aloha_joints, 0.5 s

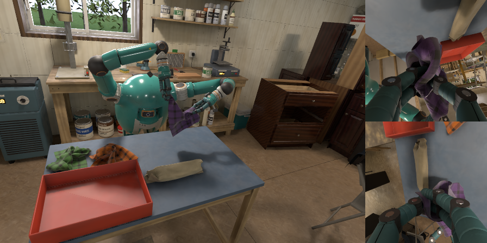R joints 160 52 -75 96 107 -99 -99, 466 -10 336, 43 6 -90, -90 0 -43, 0, tips 0 -4 146, 12 0 145, -12 6 148. L joints 114 102 -64 114 -27 60 18, 453 157 233, 4 -84 -54, 96 -11 25, 0, tips 0 8 146, 12 -4 148, -12 -4 147. Torso joints 323. Base. Camera 1330 -352 689, -79 40 -46, 40 91 11
[1.981, 1.773, -1.114, 1.983, -0.467, 1.041, 0.314, 0.00, 0.000, 0.008, 0.146, 0.012, -0.004, 0.148, -0.012, -0.004, 0.147, 2.797, 0.901, -1.308, 1.668, 1.875, -1.726, -1.733, 0.00, 0.000, -0.004, 0.146, 0.012, 0.000, 0.145, -0.012, 0.006, 0.148, 0.323, 0.000, 0.000, 0.000]

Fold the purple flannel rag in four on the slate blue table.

[1.879, 1.785, -1.167, 2.019, -0.384, 0.947, 0.374, 0.00, 0.000, -0.013, 0.134, 0.012, 0.014, 0.139, -0.012, 0.010, 0.139, 2.923, 0.714, -1.393, 1.478, 1.824, -1.948, -1.767, 0.00, 0.000, 0.019, 0.132, 0.012, -0.014, 0.137, -0.012, -0.014, 0.137, 0.323, 0.000, 0.000, 0.000]
